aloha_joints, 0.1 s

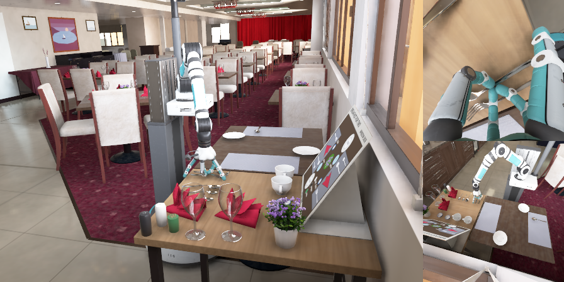R joints 63 52 95 0 33 -153, 316 -495 9, 0 0 -100, 0 100 0, 6, tips 0 -10 133, 98 -32 140, 6 10 133, -7 8 133, -98 -32 141. Torso joints 674. Base. Camera 791 -1939 659, -28 91 -30, 96 28 -4
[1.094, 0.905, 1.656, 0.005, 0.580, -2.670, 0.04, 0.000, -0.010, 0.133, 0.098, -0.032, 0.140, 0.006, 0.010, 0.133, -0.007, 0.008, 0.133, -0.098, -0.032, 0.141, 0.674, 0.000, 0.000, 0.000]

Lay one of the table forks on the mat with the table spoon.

[1.095, 0.859, 1.673, 0.006, 0.608, -2.673, 0.00, 0.000, -0.004, 0.128, 0.093, -0.030, 0.144, 0.003, 0.005, 0.128, -0.003, 0.005, 0.129, -0.093, -0.030, 0.144, 0.674, 0.000, 0.000, 0.000]
